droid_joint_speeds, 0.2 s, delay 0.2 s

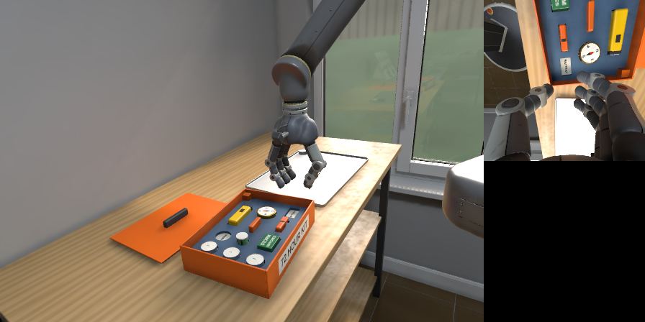R joints 0 32 25 113 -33 45 0, 522 180 137, 0 0 -100, 89 45 0, 40, tips 0 -33 176, 30 31 179, 0 31 179, -30 31 178. Torso joints 860. Base. Camera -116 608 484, 86 -37 -35, -42 -90 -9

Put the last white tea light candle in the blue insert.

[0.31, -0.08, -0.09, -0.21, 0.11, 0.27, -0.26, 0.72, 0.000, 0.000, 0.000, 0.000, 0.000, 0.000, 0.000, 0.000, 0.000, 0.000, 0.000, 0.000, 0.000, 0.000, 0.000, 0.00]
